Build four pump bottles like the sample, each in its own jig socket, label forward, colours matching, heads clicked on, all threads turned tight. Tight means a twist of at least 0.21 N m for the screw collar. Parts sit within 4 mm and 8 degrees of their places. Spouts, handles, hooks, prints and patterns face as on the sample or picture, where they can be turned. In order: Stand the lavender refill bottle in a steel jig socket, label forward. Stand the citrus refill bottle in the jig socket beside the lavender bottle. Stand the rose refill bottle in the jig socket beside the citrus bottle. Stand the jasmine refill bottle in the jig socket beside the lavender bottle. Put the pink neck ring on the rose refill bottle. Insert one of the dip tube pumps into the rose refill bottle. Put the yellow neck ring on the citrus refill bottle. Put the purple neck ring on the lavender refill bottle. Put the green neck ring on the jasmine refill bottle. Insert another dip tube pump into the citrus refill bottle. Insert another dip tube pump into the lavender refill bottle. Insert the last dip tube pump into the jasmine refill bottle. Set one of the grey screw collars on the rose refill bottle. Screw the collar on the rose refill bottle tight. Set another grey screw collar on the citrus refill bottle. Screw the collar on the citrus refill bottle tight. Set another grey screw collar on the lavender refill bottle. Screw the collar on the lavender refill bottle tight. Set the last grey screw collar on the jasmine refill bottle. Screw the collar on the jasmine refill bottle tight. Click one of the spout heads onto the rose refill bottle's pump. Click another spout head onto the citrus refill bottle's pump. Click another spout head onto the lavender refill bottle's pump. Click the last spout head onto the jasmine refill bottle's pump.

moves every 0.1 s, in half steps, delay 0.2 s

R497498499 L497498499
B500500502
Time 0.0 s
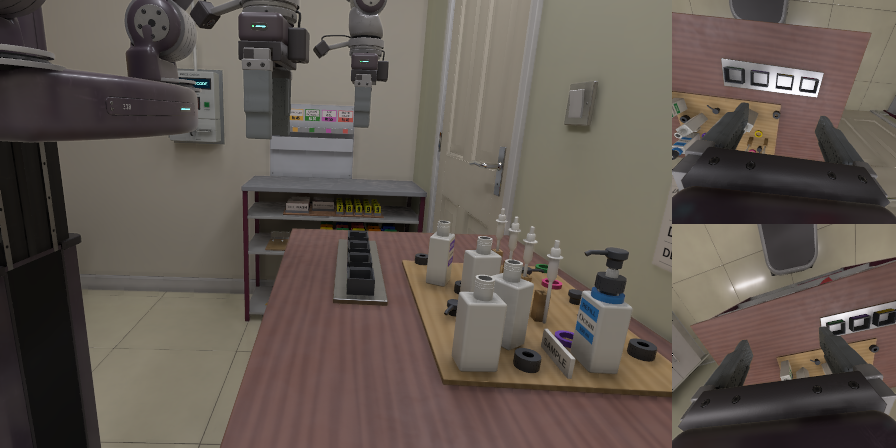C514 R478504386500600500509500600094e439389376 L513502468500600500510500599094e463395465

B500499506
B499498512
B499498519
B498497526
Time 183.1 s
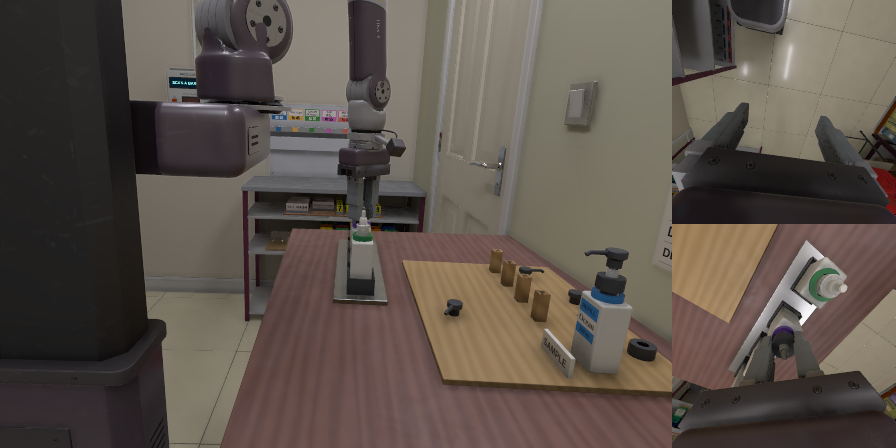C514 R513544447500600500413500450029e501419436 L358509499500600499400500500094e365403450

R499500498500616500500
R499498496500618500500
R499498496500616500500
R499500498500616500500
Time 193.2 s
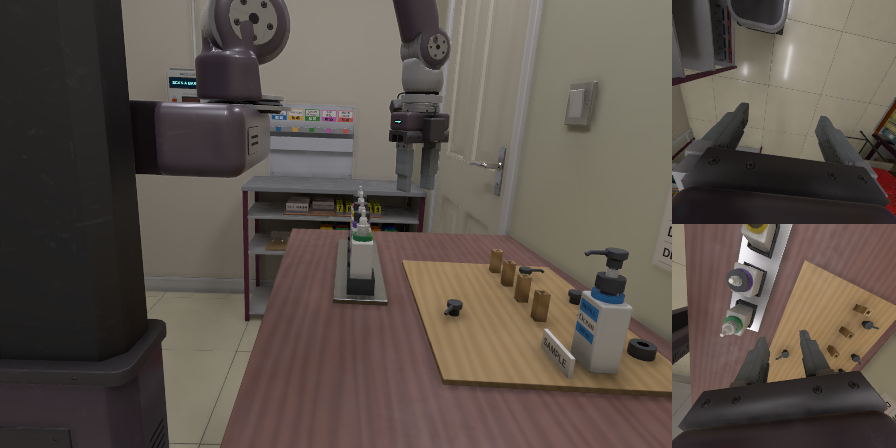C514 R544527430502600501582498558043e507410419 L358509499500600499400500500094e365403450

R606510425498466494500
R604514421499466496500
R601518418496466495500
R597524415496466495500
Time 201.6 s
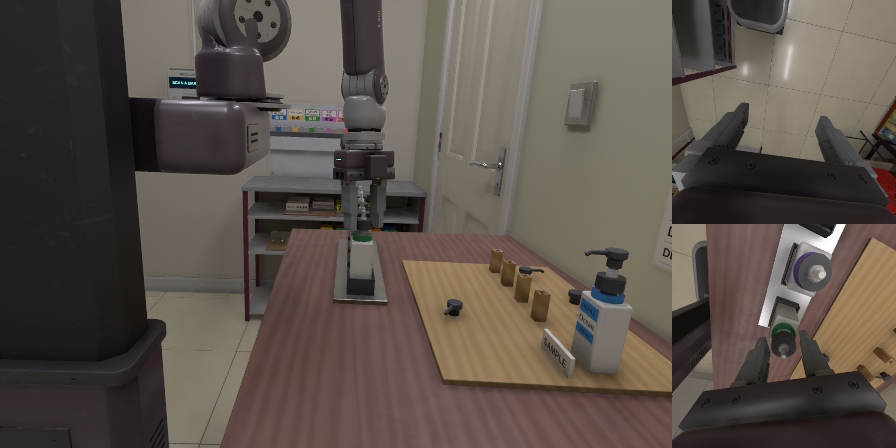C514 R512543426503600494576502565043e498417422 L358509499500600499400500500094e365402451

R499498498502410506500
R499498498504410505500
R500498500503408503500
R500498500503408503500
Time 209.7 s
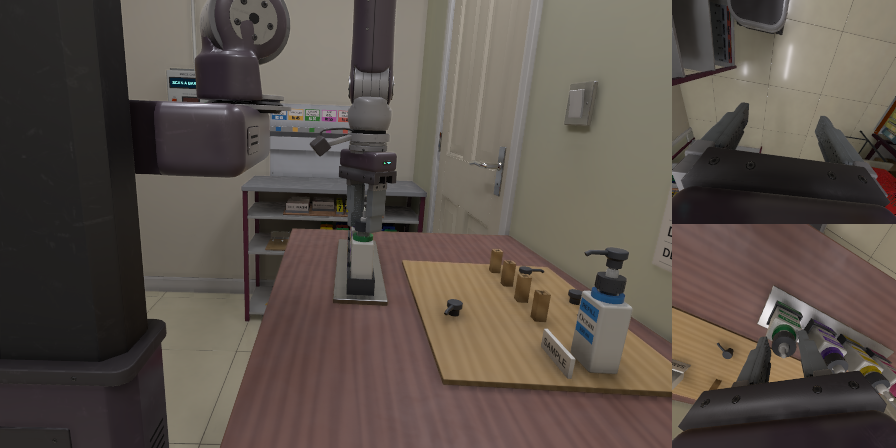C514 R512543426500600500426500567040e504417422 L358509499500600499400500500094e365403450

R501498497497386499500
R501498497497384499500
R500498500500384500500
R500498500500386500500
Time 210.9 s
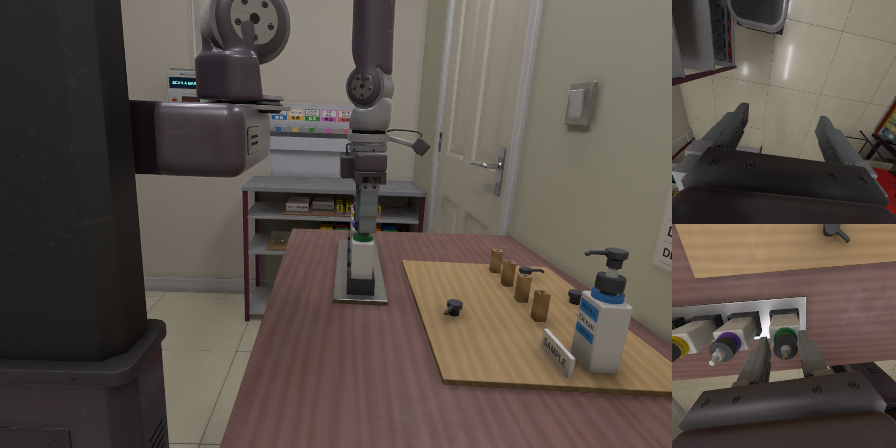C514 R512543426500600500516500401040e504417422 L358509499500600499400500500094e365403450

hold
hold
hold
hold
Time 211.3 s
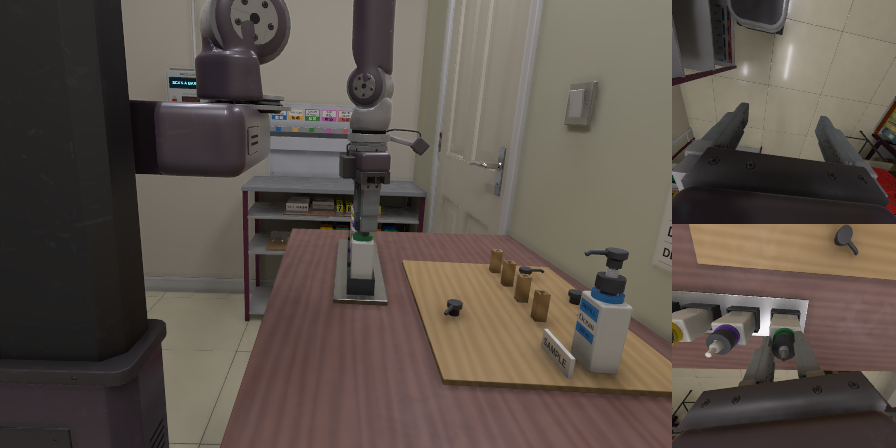C514 R512543426500600500521500402030e504417422 L358509499500600499400500500094e365403450

hold
hold
R499500496
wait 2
R499500498500548500500
R499500496503598501500
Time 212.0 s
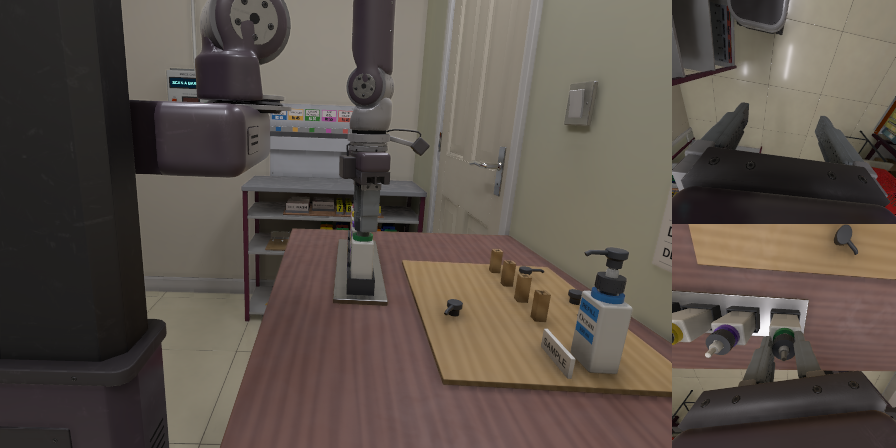C514 R512543426500600500521500402030e504417421 L358509499500600499400500500094e365403450

R499500496503616501500
R499500498503618501500
R499500498503614501500
R500500500503614501500
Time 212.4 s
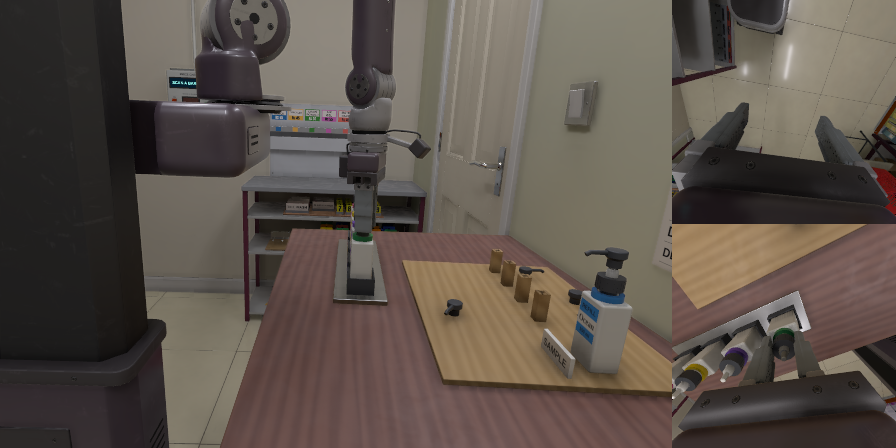C514 R512543426500600500453500411030e504417421 L358509499500600499400500500094e365403450

R498500501503616501500
R501500502503616501500
R501500502504616499500
R501500502504618499500
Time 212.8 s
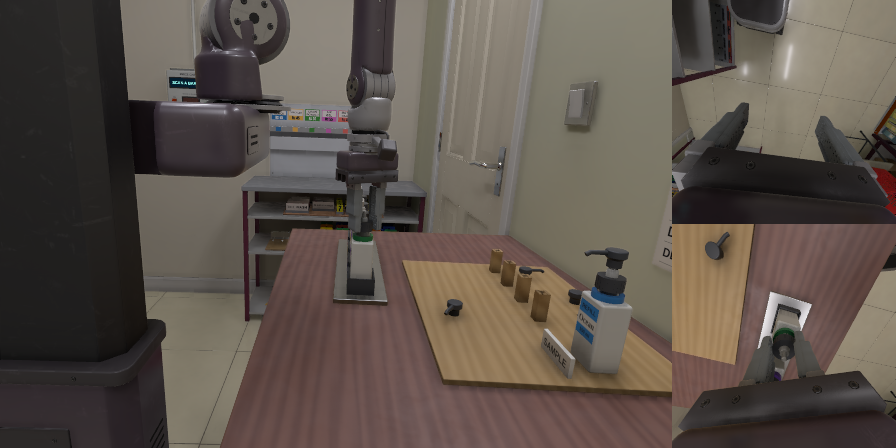C514 R512543426499600499401499489030e505417422 L358509499500600499400500500094e365403450

R503500501504616499500
R503500501504614499500
R503500501502616499500
R503500501502618499500
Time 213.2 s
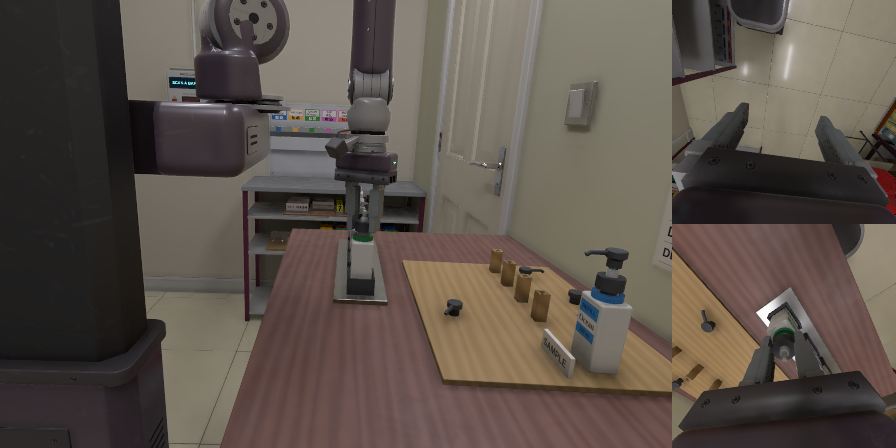C514 R512544426499600500428500570030e505417422 L358509499500600499400500500094e365403450

R503500501501616497500
R504500500501616497500
R502500499502616499500
R502500499502616499500
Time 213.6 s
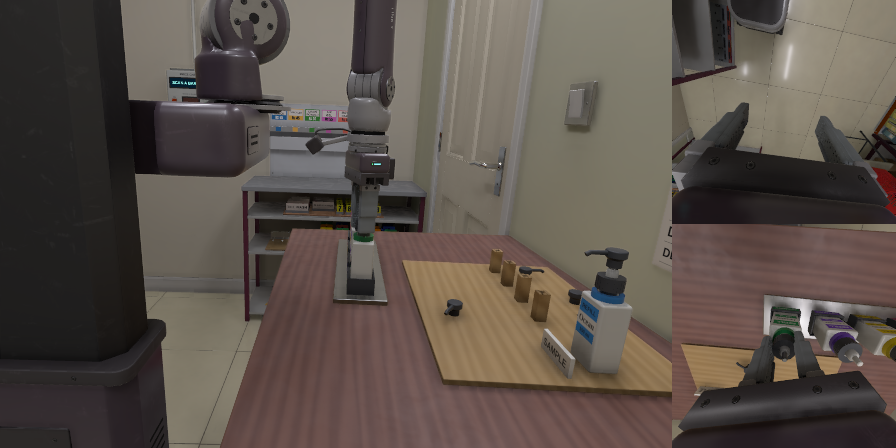C514 R512544426499600500498500600030e505417422 L358509499500600499400500500094e365403450

R504500499502616499500
R502500499500616500500e495502498 Le500500500
R502500499500616500500e488502496
R502500499500616500500e503502503 Le499500503
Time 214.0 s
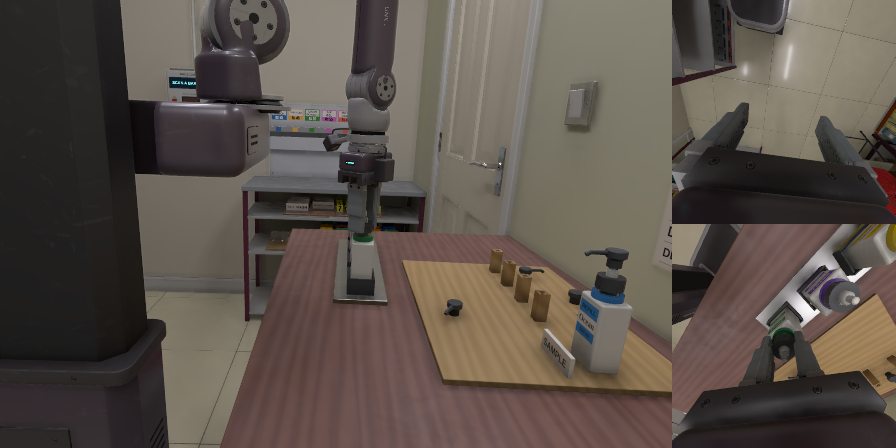C514 R512544426499600500576500566030e507417423 L358509499500600499400500500094e365403450

R501500497502616499500e523500508 Le500502500
R501500497502616499500
R502500499500618500500
R499500498500612500500e509502507 Le499500498
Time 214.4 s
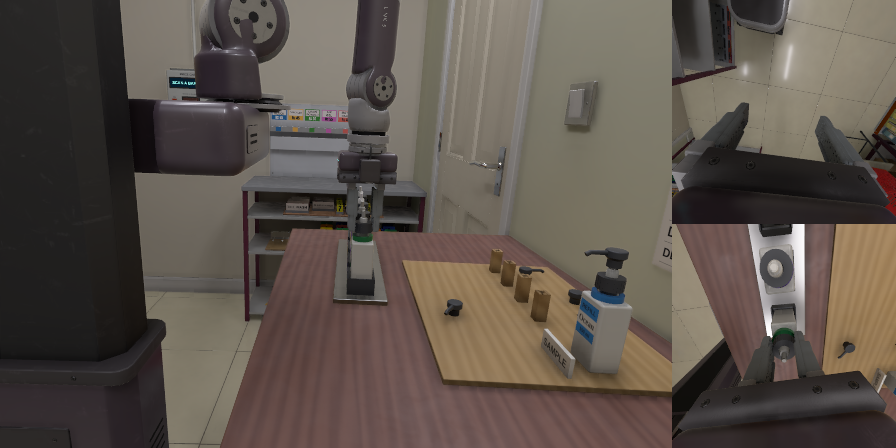C514 R512544426499600501596501474030e509417424 L358509499500600499400500500094e365403450

R499500498499582498500
R499500498500550500510
R499500498500522500500
hold
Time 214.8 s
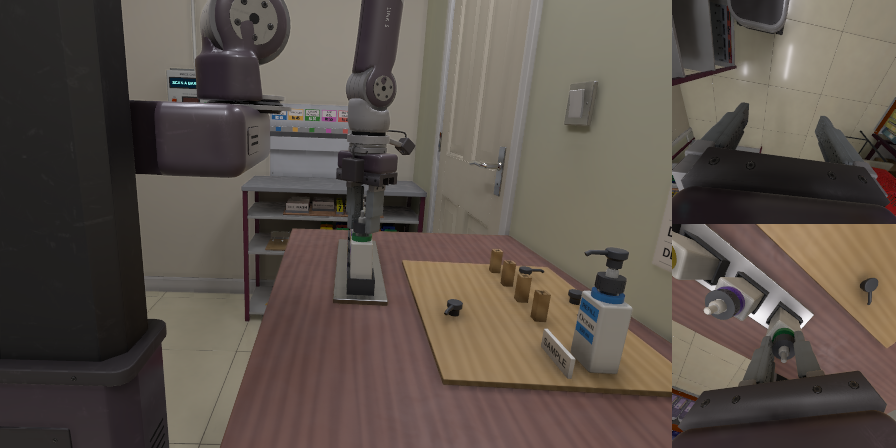C514 R512544426500600501563501422040e511417424 L358509499500600499400500500094e365403450

hold
R499498498500492500500
R499498498500454500500
R499500498500412500500
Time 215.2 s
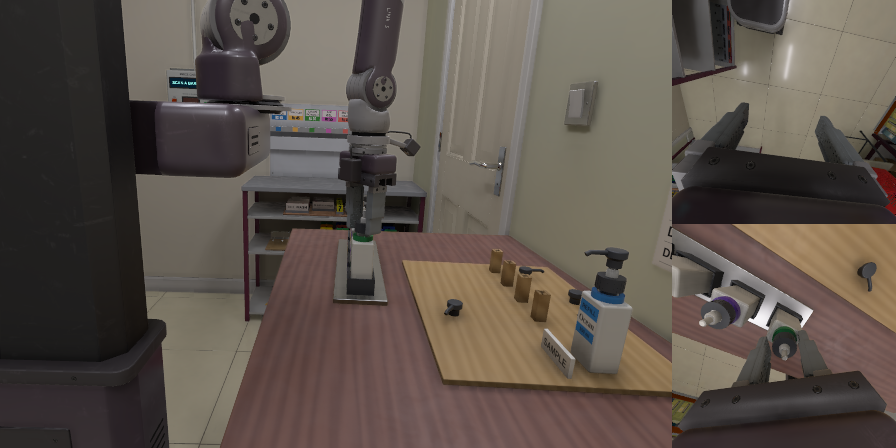C514 R512544426500600501562501422040e511417424 L358509499500600499400500500094e365403450

R497500499500392500500e493502499
R499498498499388498500
R499498498500390500500
R499498498500390500500
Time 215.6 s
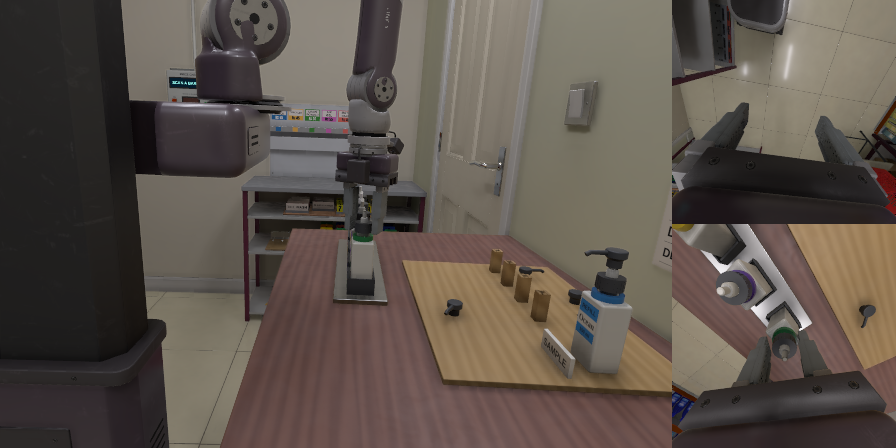C514 R512544426500600500596501473040e508417423 L358509499500600499400500500094e365403450

R499498496500390500500
R499498496500388500500
R501498497500390500500
R501500497500392500500
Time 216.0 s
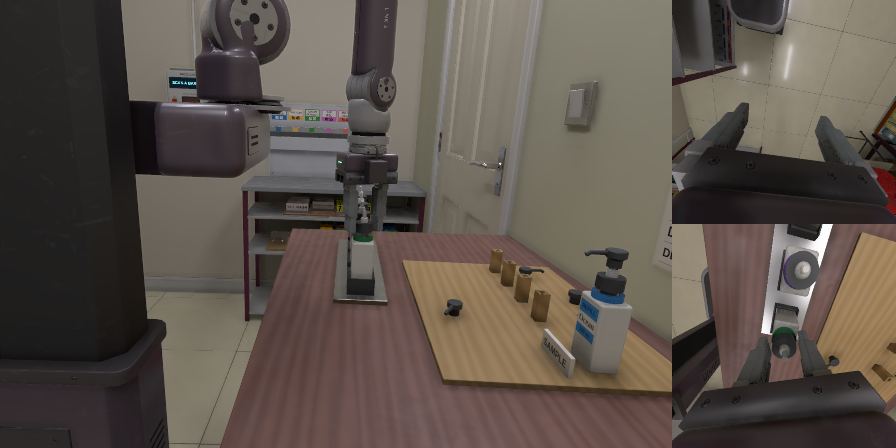C514 R512544426500600500585500553040e505417422 L358509499500600499400500500094e365403450

R499500498500390500500
R499498498499390498500
R499498498499390498500
R499498498500392500500
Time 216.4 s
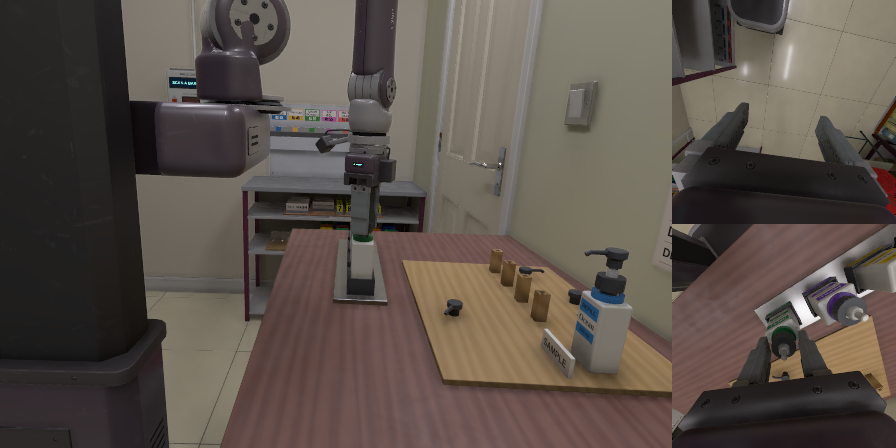C514 R512544426499600500517500599040e504417422 L358509499500600499400500500094e365403450

R499500498500392500500
R501500497500390500500
R501498497497390499500
R499498498497390499500
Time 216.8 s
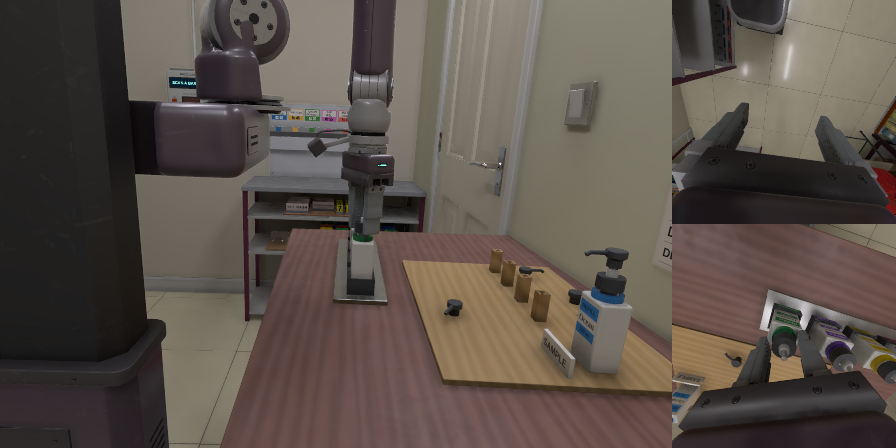C514 R512544426500600501439499579040e505418421 L358509499500600499400500500094e365403450

R500498500500392500500
R500498500500392500500
R501498497499390498500
R501498497499390498500
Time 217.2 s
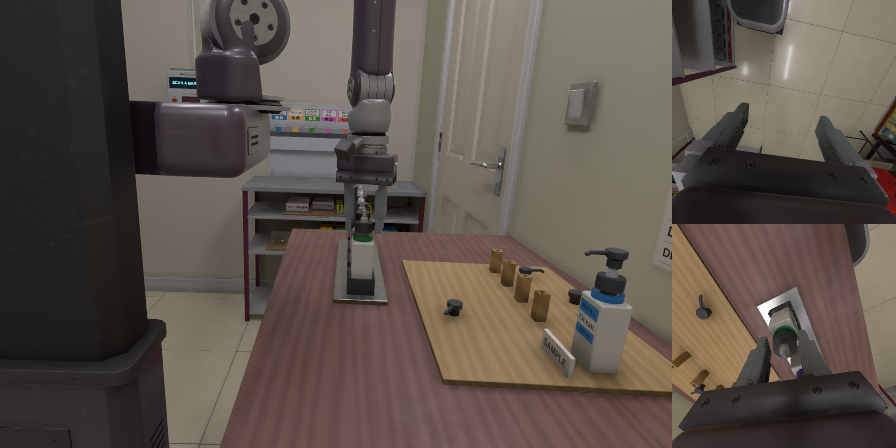C514 R512544426499600501400499498040e505417422 L358509499500600499400500500094e365403450

R499500498498392501500
R500500500497396499500
R500500500499422498500
R500498500500456500460
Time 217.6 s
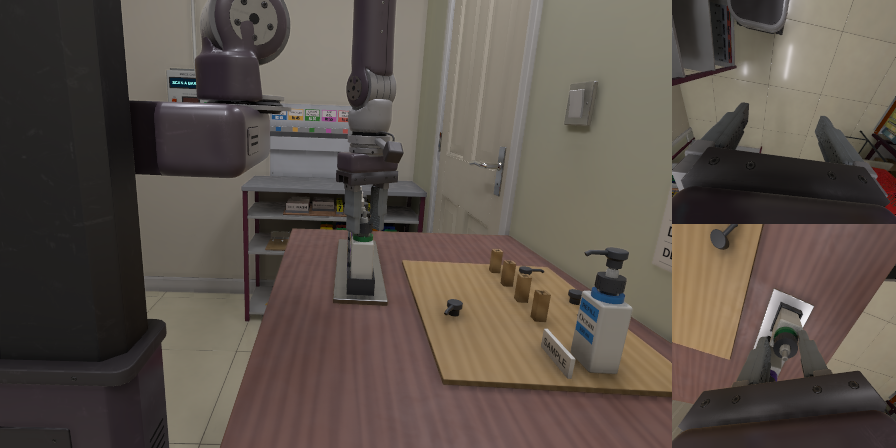C514 R512544426500600500433500426040e504418422 L358509499500600499400500500094e365403450

R499498498500480500500
hold
hold
hold
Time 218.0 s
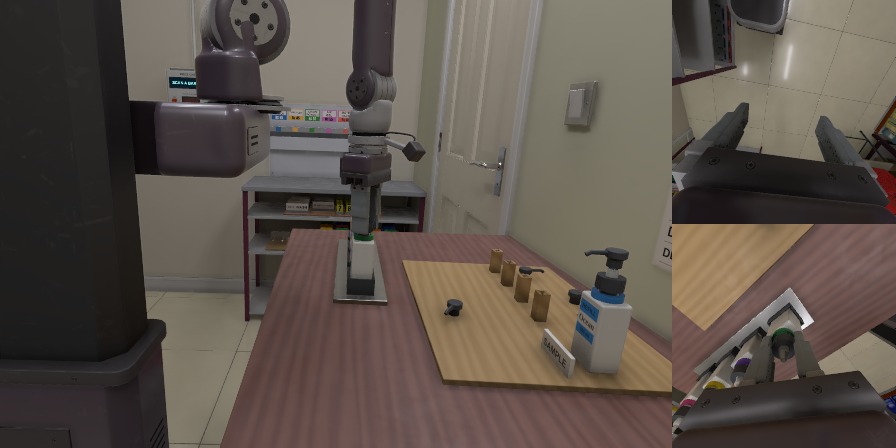C514 R512544426500600500451500413030e504418422 L358509499500600499400500500094e365403450

hold
R499498498500546500500
R499498496502590499500
R499498496502604499500
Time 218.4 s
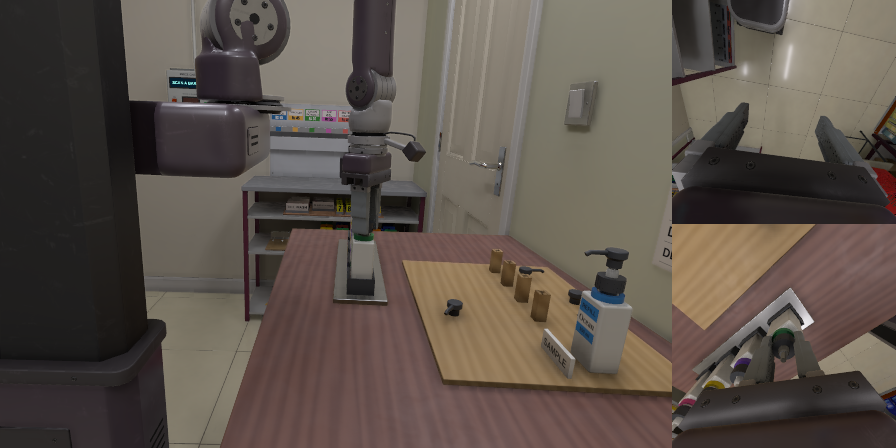C514 R512544426500600500432500427030e504418422 L358509499500600499400500500094e365403450

R499498498503606501500
R500500500503606501500
R500500500503606501500
R498498501502604499500
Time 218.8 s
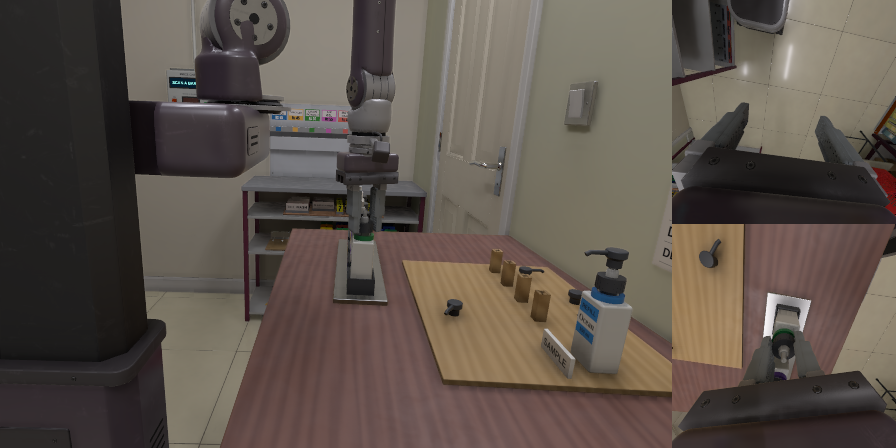C514 R512544426500600500401500488030e504418422 L358509499500600499400500500094e365403450

R500498500502606499500
R500498500502606499500
R500498500504606499500
R500498500504606499500
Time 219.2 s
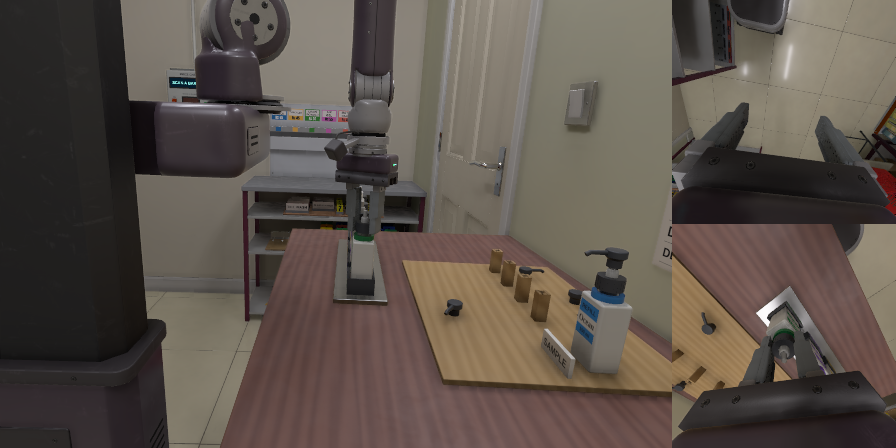C514 R512544426499600499423500563030e505418422 L358509499500600499400500500094e365403450

R500498500502606499500
R500498500502604499500
R500500500502606499500
R500500500502606499500
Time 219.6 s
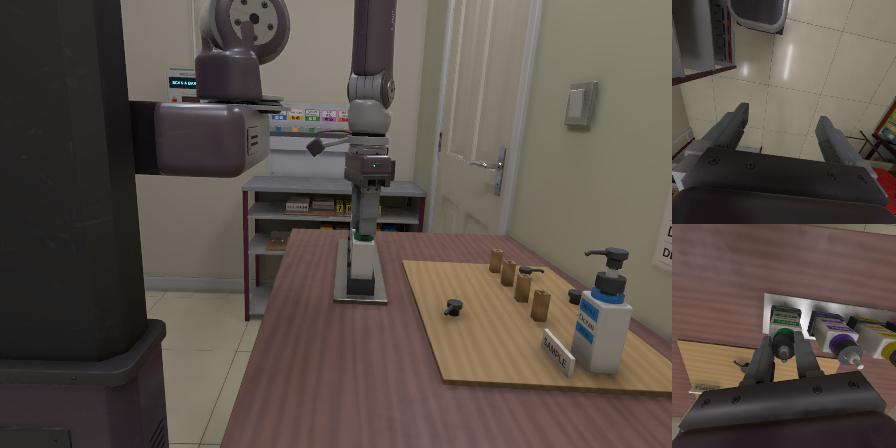C514 R512544426499600500501500600030e505418422 L358509499500600499400500500094e365403450

R500498500502606499500
R500498500502606499500
R500500500502602499500e504500500
R500500500501584497500
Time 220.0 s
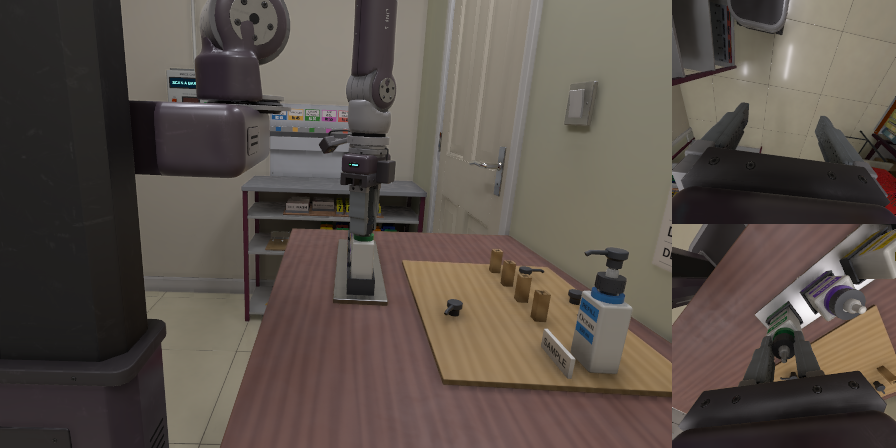C514 R512544426499600500573501569030e506418422 L358509499500600499400500500094e365403450

R500498500502564499500
R501498497502548499500
R501498497502538499500e506500500
R502498499502534499500
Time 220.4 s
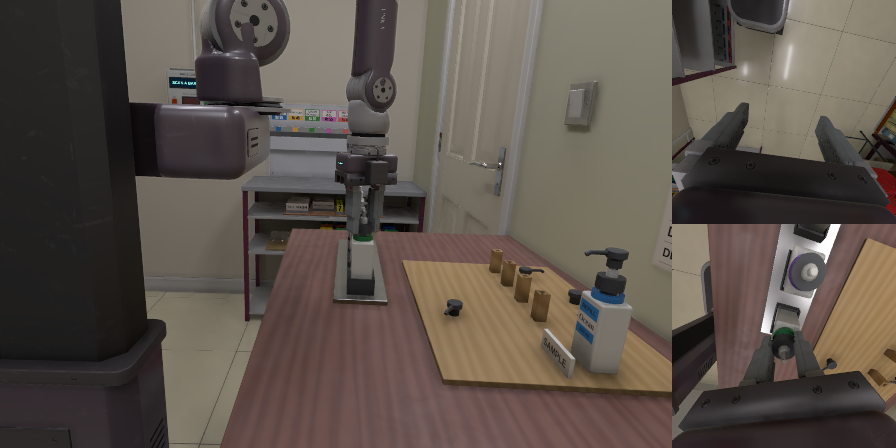C514 R512545426499600500595501532030e507418423 L358509499500600499400500500094e365403450

R502498499502534499500
R500500500501534497500
R502498499501536497500
R502498499502536499500
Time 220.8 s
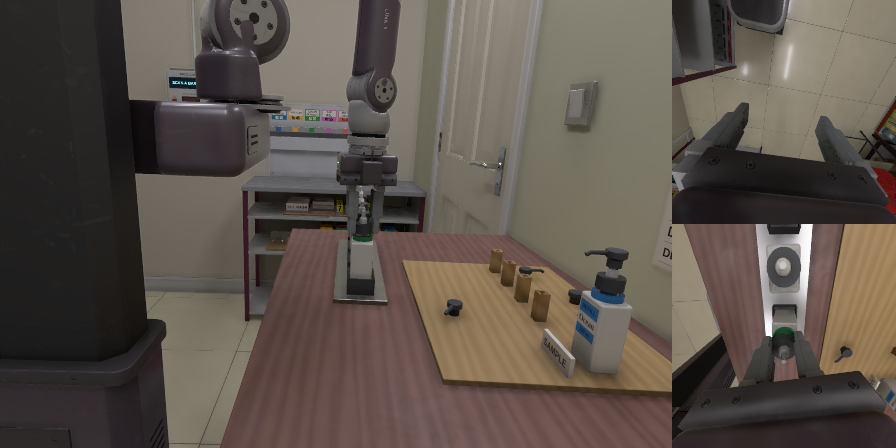C514 R512545426499600500600501508030e508418423 L358509499500600499400500500094e365403450

R502498499500534500500
R499500498500490500500
hold
hold
